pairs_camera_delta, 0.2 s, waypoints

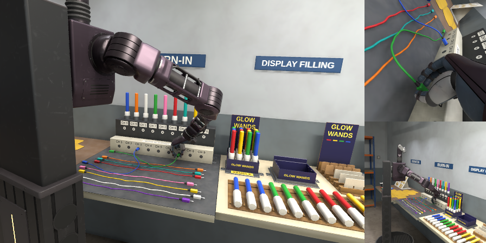R -23 172 1033, 0 91 42, -98 -9 19, 16, tips 13 25 104, 21 53 105, 6 53 105, -8 36 47, -18 35 42. Base. Camera 421, 5 -98 -20

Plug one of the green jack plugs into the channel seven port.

position x=+0 y=+2 z=-2 rotation rx=+0.2 ry=+0.2 rz=+0.0 grip=+1 thumb thumb_x=+0 thumb_y=+0 thumb_z=+0 index index_x=+0 index_y=+2 index_z=+0 middle middle_x=+0 middle_y=+0 middle_z=+0 ring ring_x=+0 ring_y=-3 ring_z=+3 little little_x=+1 little_y=-3 little_z=+3 | base forward=+0 left=+0 turn_left=+0.0
